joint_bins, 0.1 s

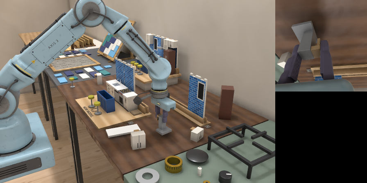R joints 8 46 -6 94 -5 47 -36, 601 -120 76, 0 0 -100, -10 99 0, 32. Torso joints 583. Base. Camera 88 -906 568, 44 82 -38, 88 -48 -2

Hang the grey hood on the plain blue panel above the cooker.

114 122 119 129 134 135 157 94 128 128 128 128
